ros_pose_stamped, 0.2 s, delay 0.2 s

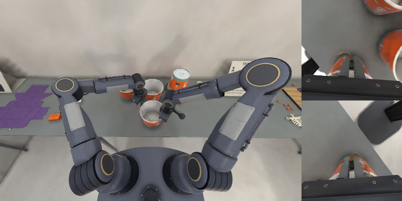R 353 -98 137, -1 -1 -100, -82 57 0, 10. L 473 72 138, 1 1 -100, 83 -56 1, 10. Base. Head 0 54. Camera 46 0 777, 58 0 -81, 0 -100 0
right_pose: {position: {x: 0.3530, y: -0.0981, z: 0.1366}, orientation: {x: 0.462, y: -0.887, z: 0.003, w: 0.005}}
right_gripper: {position: 0.0101}
left_pose: {position: {x: 0.4731, y: 0.0725, z: 0.1377}, orientation: {x: -0.884, y: -0.467, z: -0.008, w: 0.001}}
left_gripper: {position: 0.0102}
base: {forward: 0.0000, left: 0.0000, turn_left: 0.000}
head: {pan: -0.002, tilt: 0.950}

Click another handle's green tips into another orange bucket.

right_pose: {position: {x: 0.3595, y: -0.0895, z: 0.1362}, orientation: {x: 0.463, y: -0.886, z: 0.000, w: -0.001}}
right_gripper: {position: 0.0000}
left_pose: {position: {x: 0.4663, y: 0.0636, z: 0.1370}, orientation: {x: -0.885, y: -0.466, z: -0.002, w: -0.001}}
left_gripper: {position: 0.0000}
base: {forward: 0.0000, left: -0.0002, turn_left: 0.000}
head: {pan: -0.001, tilt: 0.950}
